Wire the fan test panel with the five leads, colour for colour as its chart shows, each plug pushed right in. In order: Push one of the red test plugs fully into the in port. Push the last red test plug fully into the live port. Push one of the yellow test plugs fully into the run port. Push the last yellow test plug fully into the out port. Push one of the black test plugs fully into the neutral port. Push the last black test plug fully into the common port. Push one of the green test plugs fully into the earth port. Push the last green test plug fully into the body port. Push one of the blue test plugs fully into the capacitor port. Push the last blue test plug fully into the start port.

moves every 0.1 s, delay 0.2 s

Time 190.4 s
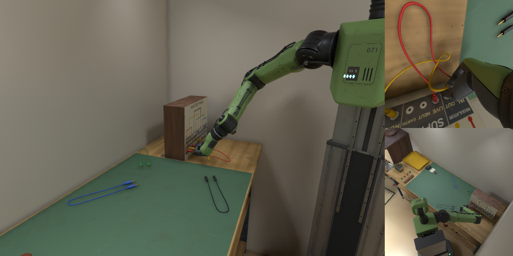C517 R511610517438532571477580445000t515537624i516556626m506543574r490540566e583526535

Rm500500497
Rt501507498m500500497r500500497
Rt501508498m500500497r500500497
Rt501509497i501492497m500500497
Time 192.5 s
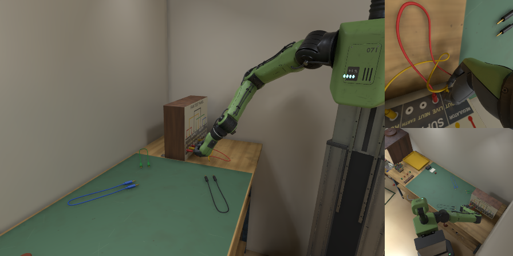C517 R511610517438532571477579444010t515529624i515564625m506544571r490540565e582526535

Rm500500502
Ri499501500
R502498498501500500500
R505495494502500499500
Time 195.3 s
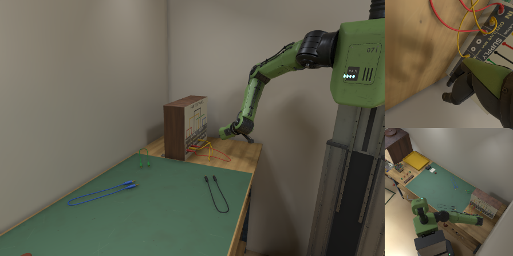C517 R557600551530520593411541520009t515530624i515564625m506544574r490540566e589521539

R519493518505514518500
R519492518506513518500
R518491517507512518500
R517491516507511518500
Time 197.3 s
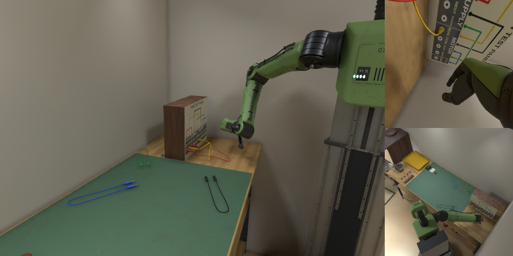C517 R554594551532526591408485537009t515530624i515564625m506544574r490540566e581521532

B482499578
B483499573
B485499566
B487499556
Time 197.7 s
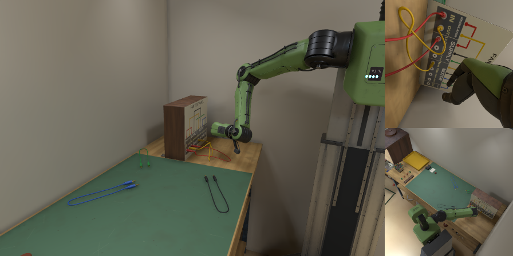C517 R537593532511526596402485516009t515530624i515564625m506544574r490540566e567521519

R501500500 B489499543
B493500529
R501500501 B496500514
R501500502 B499500510
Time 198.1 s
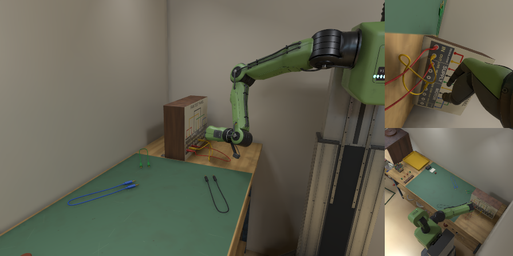C517 R529594520499526596401485503009t515530624i515564625m506544574r490540566e561521512

R500500501 B500500519
B501500537
R499499497 B500500554
B500500565
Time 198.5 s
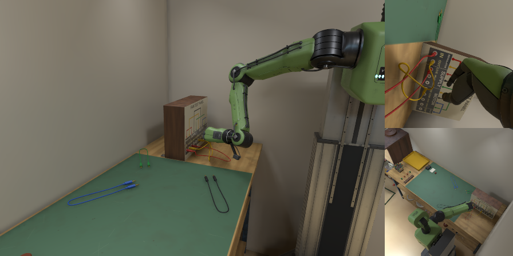C517 R526594515495526596401485499009t515530624i515564625m506544574r490540566e559521509

B500500571
B500500571
R500500500 B500500566
B500500556
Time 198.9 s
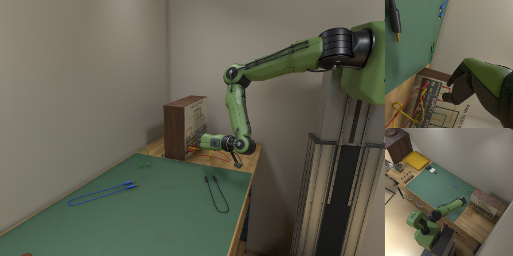C517 R517594488477526594403485480009t515530624i515564625m506544574r490540566e551521490

B500500542
B500500525
R501500502
R501500503
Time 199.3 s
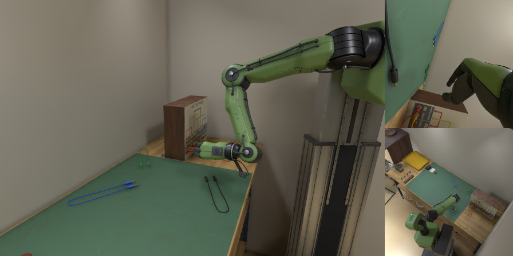C517 R513594465463526589407485466009t515530624i515564625m506544574r490540566e546521469

hold
hold
hold
hold
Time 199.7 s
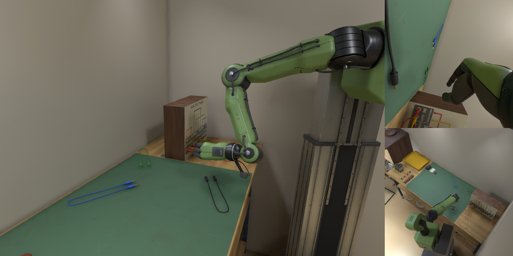C517 R513594466463526589407485466009t515530624i515564625m506544574r490540566e546521469

R502508499496502500500
R503517498492505499500
R506526496489507499500
R508532494486508499500
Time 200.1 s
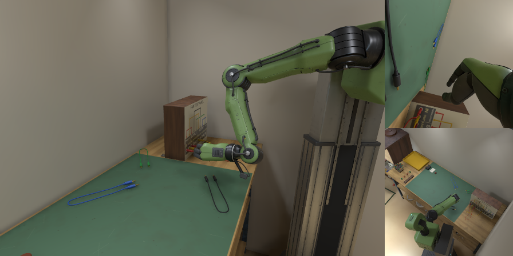C517 R513596466465530589407484468009t515530624i515564625m506544574r490540566e546522470

R511536491485509498500
R512537490485509498500
R510533491488507497500
R506527494492505496500
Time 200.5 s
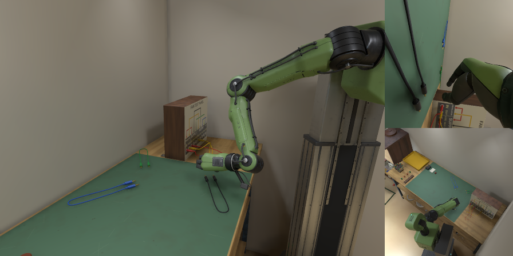C517 R517610463476547585403481483009t515530624i515564625m506544574r490540566e552531472

R503520497496503496500
R501514500498501497500
R500507501
hold
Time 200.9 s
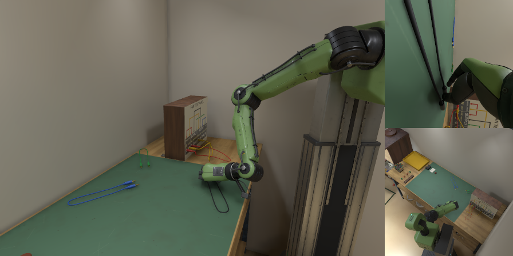C517 R520621460484556581402485492009t513530624i515564625m506544574r490540566e557541472

R500501501500500500500t505499501
Rt506498501
Rt506502501i501496500
R499501502t505503501i501495500
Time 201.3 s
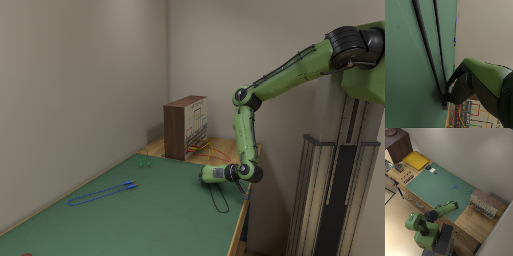C517 R520621460485556581401486492008t510531623i515564625m506544574r490540566e557541472

Rt505503501i501495500
Rt505505501i500495500
Rt505506500i501494500
Rt505507500i501493500
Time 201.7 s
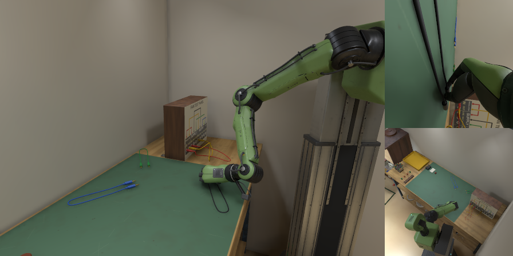C517 R520621460485556581401486492004t510533624i516561626m506544574r490540566e557541472

Ri501492499
Rt505506499i501493498
Rt505510497i502489496m500500498r500500498
Rt505514495i502486494m500500497r500500497
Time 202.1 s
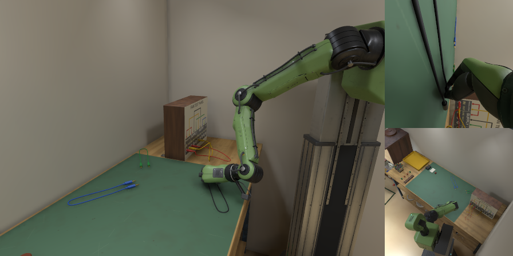C517 R520621460485556581401485492000t510536625i516558627m506544574r490540566e557541472

Rm500500497r500500497
R500502501t505514496i503485495m500500497r500500497
Rm500500497r500500497
R500501501
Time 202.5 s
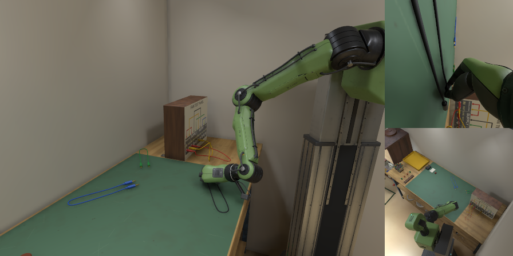C517 R520621460485556581401485492000t511537624i516558626m507544571r490540563e557541472

R500498501500499500500i502483494m500500497r500500497
R501494500500498501500t504514496i502483494m500500497
R501490498501497501500t503513496i502486495m500500497r500501497
R501489495502496500500t503510497i502490497m500500497
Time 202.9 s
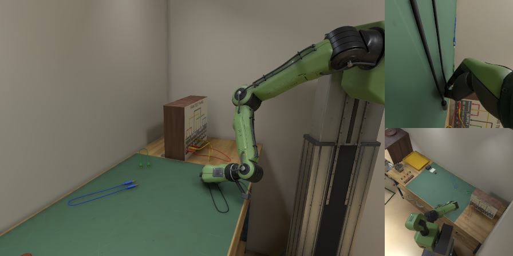C517 R520621460484556581402485491000t512537625i516557626m507544568r490540560e557541472

R501491489504494496500t502509498i501492498r500501499
R500494483505491492500m500500499r500501500
R499495477507488489500i501491497m500500501r500501501
R500494473509485488500t502509497
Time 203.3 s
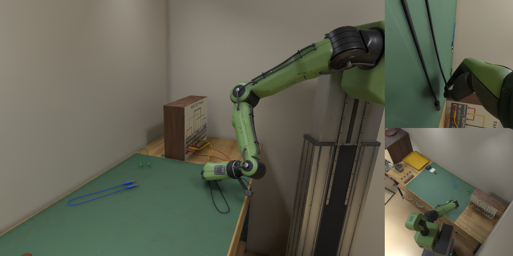C517 R520617457480554582402488484000t512536625i516557627m507544564r490541557e555538472

R501493471509484487500
R501493470509483488500
R501492471510483489500
R501491471510482489500
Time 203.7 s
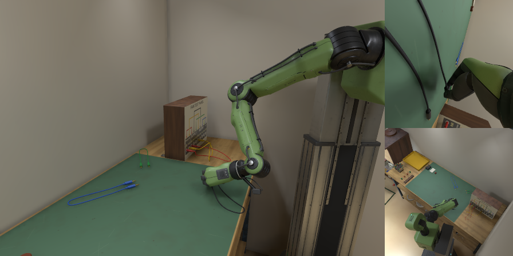C517 R519614446471548583407508463000t512536625i516557626m507544565r490542558e552536469

R502491471510482490500
R502490472511482491500
R503489473511482492500t501510497m500500501
R503489473511481492500
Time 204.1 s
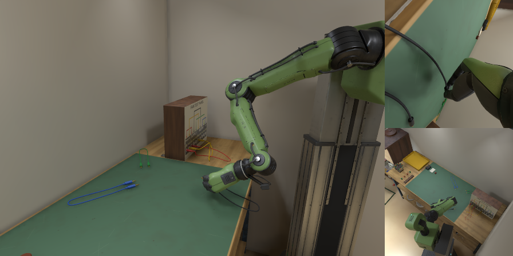C517 R519610433455541580424530442000t512536625i516557626m507544565r490542558e549533464

R503489473511480493500
R504488473511480494500
R504487473511481495500
R505487473511481496500
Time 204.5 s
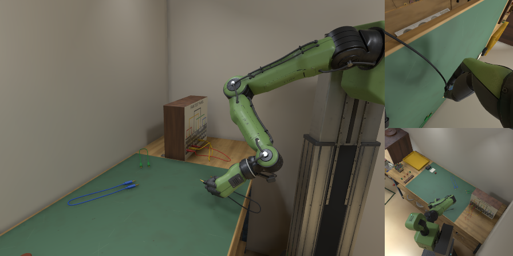C517 R519605423440535572443545431000t512536625i516557626m507544566r490542558e547532461

R505487473511480496500
R505487474511480497500
R506487475511480498500
R506487477510482498500
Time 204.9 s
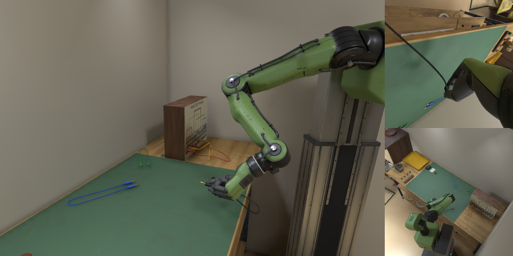C517 R521600411424529558467559427000t512536625i516557626m507544566r490542558e544529458

R505489481508485499500
R504492486506489500500
R503496493503494500500
hold
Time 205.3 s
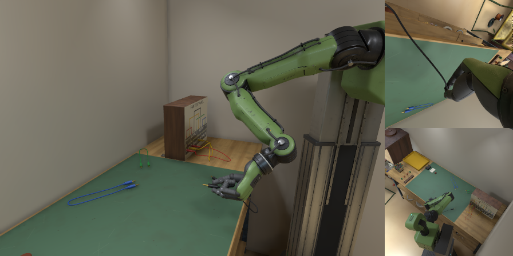C517 R522595402412524541485569429000t512536625i516557626m507544566r490542558e542527455

R500500500
R500500500500500500500
hold
B500500495
B500500486
B500500473
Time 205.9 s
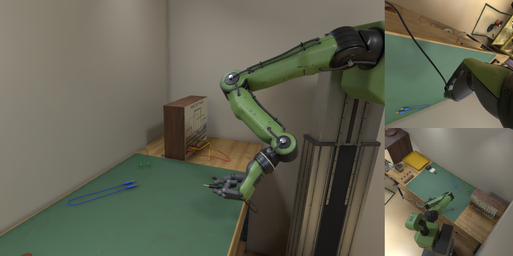C517 R523594400411523539488570430000t512536625i516557626m507544566r490542558e542527454

R499500502 B500500462
B500500452
B500500444
B500500436
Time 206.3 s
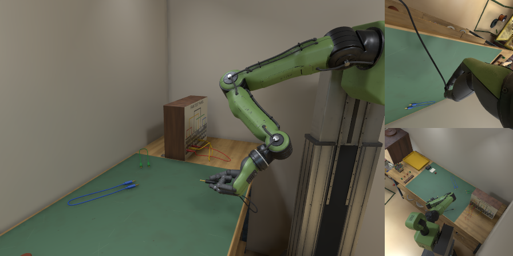C517 R520594409413523544483570431000t512536625i516557626m507544566r490542558e542526462

B500500429
R501500501 B500500423
B500500419
B500500417
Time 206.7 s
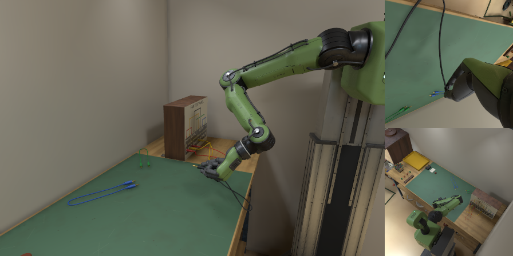C517 R514594439424523561470570436000t512536625i516557626m507544566r490542558e548526489

R500499500 B500500415
B500500415
B500500417
B500500420
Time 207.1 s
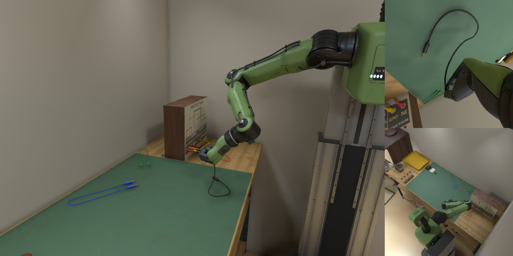C517 R516594475441523577455570445000t512536625i516557626m507544566r490542558e560526515

B500500425
B500500431
B500500439
B500500448
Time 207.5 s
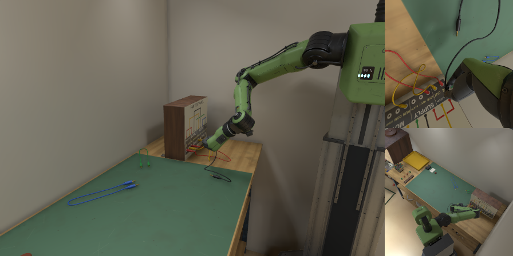C517 R525594507459523588444570456000t512536625i516557626m507544566r490542558e576526535

B500500457
R499499499 B500500467
B500500478
B500500489
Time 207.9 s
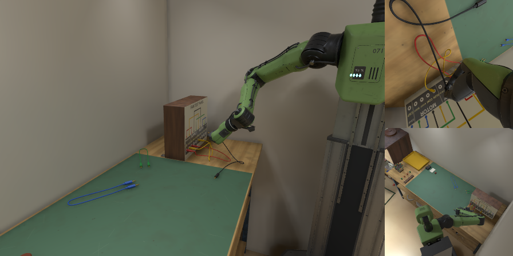C517 R533594524471523593439570464000t512536625i516557626m507544566r490542558e586526544

R500500498
hold
hold
hold
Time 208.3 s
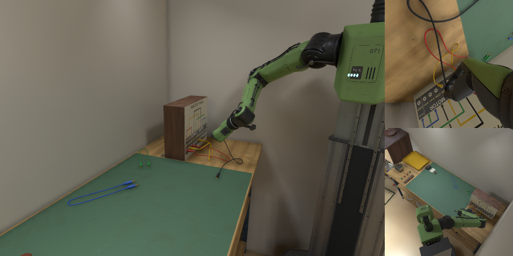C517 R536594529475523594437570466000t512536625i516557626m507544566r490542558e590526547

R497503501500496499500
R493507501499491497500
R489511501499487496500
R489514500498485494500
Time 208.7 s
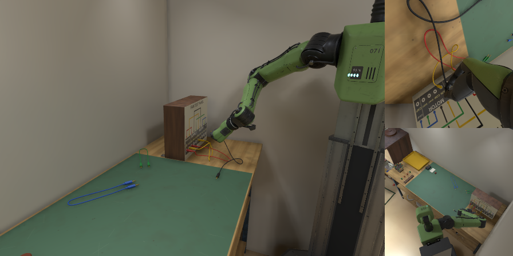C517 R535595529472524593440571464000t512536625i516557626m507544566r490542558e590526547

R490515499497484493500
R492515498497483493500t501510498i502490497
R493516499497484493500t504509498i502491497
R492517500497486493500
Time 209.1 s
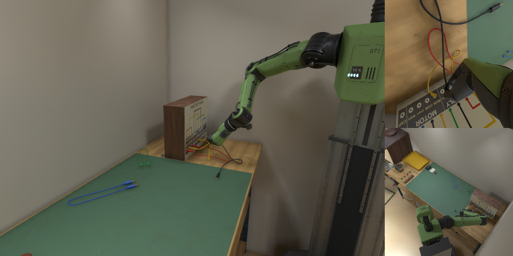C517 R529601529453530583457574449000t512536625i516557626m507544566r490542558e584517548

R489516504497490495500
R487513506497493497500
R488510507498495498500
R490507505498496499500
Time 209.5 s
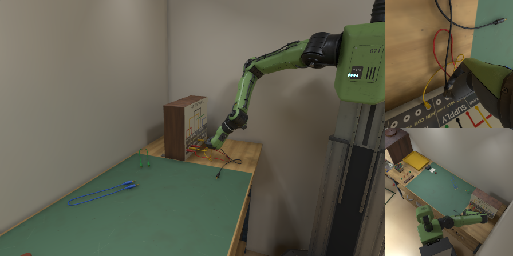C517 R525607529444537574471575441000t514536625i517557626m507544566r490542558e583515547

R494504503
hold
hold
hold
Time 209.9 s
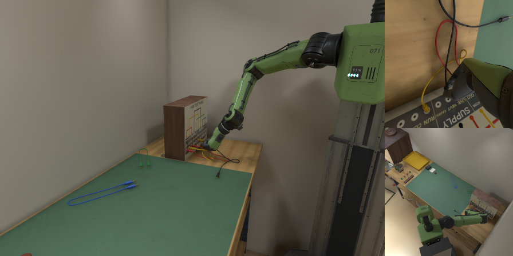C517 R522610531441539571474574438000t514536625i517557626m507544566r490542558e584515548

hold
R498500500501499500500
R496501501502498501500
R494501502503498501500
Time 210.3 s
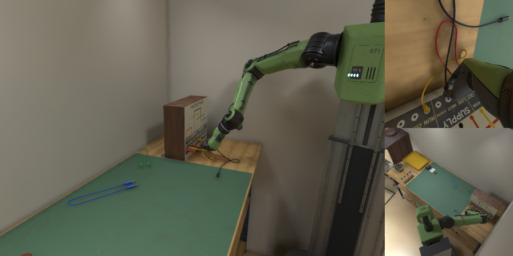C517 R522610531441539571474574438000t514536625i517557626m507544566r490542558e584515548

R493501502504497501500
R493500502
R495500501502498500500
R497500500
